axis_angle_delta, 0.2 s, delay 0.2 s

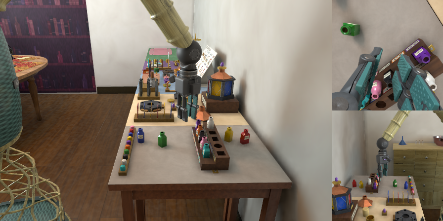R 773 -139 122, 0 0 -100, 97 26 0, 29. Camera 431 -911 494, 29 87 -39, 95 -32 0

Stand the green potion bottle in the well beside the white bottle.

position: -8.7 0.1 -2.2; rotation: 0.01 0.02 1.00 5.6
